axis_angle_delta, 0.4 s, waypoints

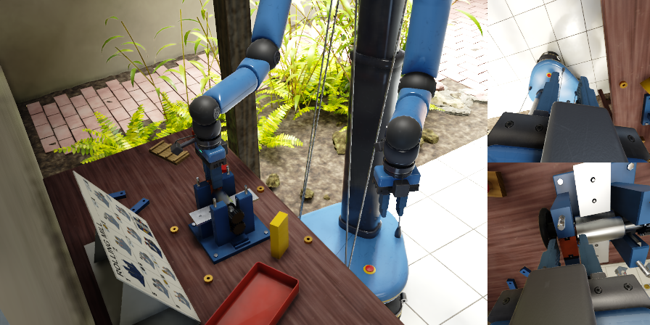R 592 -142 949, 1 0 -100, 39 92 1, 32. L 458 317 964, 0 0 -100, 64 -77 0, 30. Base. Camera 1335 604 1778, -61 -52 -60, -61 79 -7

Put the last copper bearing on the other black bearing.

right position: -1.1 -1.3 3.3; rotation: 0.00 -0.01 -1.00 5.1; gripper: 4.0
left position: 0.0 -0.1 0.0; rotation: -0.43 0.22 -0.87 0.8
base: 0.0 0.0 0.0
